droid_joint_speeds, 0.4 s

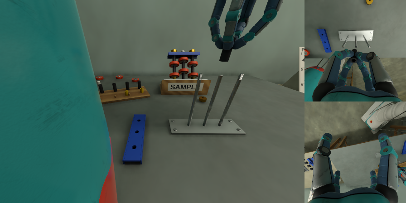R joints 123 57 -89 87 125 -98 -35, 447 -184 368, 0 0 -100, 0 100 0, 126, tips 0 -73 123, 72 0 123, 0 72 123, -72 0 123. L joints 128 62 -112 120 -59 67 79, 369 187 216, -1 0 -100, 98 21 -1, 9, tips 0 9 123, 13 0 123, 0 -14 123, -10 0 122. Torso joints 447. Base. Head 58 30. Camera 125 77 215, 46 74 -50, 85 -53 0

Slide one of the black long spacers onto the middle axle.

[0.00, 0.00, 0.00, 0.00, 0.00, 0.00, 0.00, 0.00, 0.000, 0.000, 0.000, 0.000, 0.000, 0.000, 0.000, 0.000, 0.000, 0.000, 0.000, 0.000, -0.03, -0.01, -0.02, 0.02, -0.05, -0.04, 0.03, 1.00, 0.000, 0.000, 0.000, -0.002, 0.003, 0.000, 0.000, 0.000, 0.000, 0.000, 0.000, 0.000, 0.000, 0.000, 0.000, 0.000, 0.00, 0.00]
